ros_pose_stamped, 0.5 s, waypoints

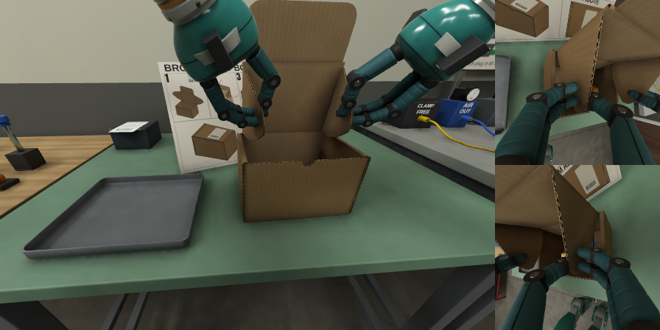R 507 -150 190, 40 50 -77, 17 -87 -47, 0, tips 0 -10 146, 12 8 146, -12 7 146. L 488 8 191, 52 -37 -77, 6 -88 46, 1, tips 0 12 146, 12 -7 146, -12 -6 146. Base. Head 3 29. Camera 198 4 254, 88 4 -48, 5 -100 0
right_pose: {position: {x: 0.5067, y: -0.1496, z: 0.1898}, orientation: {x: -0.939, y: -0.031, z: -0.224, w: 0.258}}
right_gripper: {position: 0.0002}
right_thumb: {thumb_x: 0.0000, thumb_y: -0.0098, thumb_z: 0.1460}
right_index: {index_x: 0.0115, index_y: 0.0076, index_z: 0.1457}
right_middle: {middle_x: -0.0115, middle_y: 0.0074, middle_z: 0.1458}
left_pose: {position: {x: 0.4879, y: 0.0082, z: 0.1911}, orientation: {x: 0.937, y: 0.093, z: 0.254, w: 0.222}}
left_gripper: {position: 0.0010}
left_thumb: {thumb_x: 0.0000, thumb_y: 0.0120, thumb_z: 0.1462}
left_index: {index_x: 0.0115, index_y: -0.0066, index_z: 0.1462}
left_middle: {middle_x: -0.0115, middle_y: -0.0056, middle_z: 0.1463}
base: {forward: 0.0000, left: 0.0000, turn_left: 0.000}
head: {pan: 0.049, tilt: 0.500}

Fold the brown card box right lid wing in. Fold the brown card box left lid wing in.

right_pose: {position: {x: 0.4926, y: -0.1632, z: 0.1546}, orientation: {x: -0.889, y: -0.133, z: -0.350, w: 0.264}}
right_gripper: {position: 0.0000}
right_thumb: {thumb_x: 0.0000, thumb_y: 0.0071, thumb_z: 0.1374}
right_index: {index_x: 0.0115, index_y: -0.0028, index_z: 0.1413}
right_middle: {middle_x: -0.0115, middle_y: -0.0036, middle_z: 0.1411}
left_pose: {position: {x: 0.4700, y: 0.0158, z: 0.1546}, orientation: {x: 0.899, y: -0.018, z: 0.381, w: 0.215}}
left_gripper: {position: 0.0000}
left_thumb: {thumb_x: 0.0000, thumb_y: -0.0061, thumb_z: 0.1375}
left_index: {index_x: 0.0115, index_y: 0.0079, index_z: 0.1400}
left_middle: {middle_x: -0.0115, middle_y: 0.0047, middle_z: 0.1422}
base: {forward: -0.0001, left: 0.0003, turn_left: 0.000}
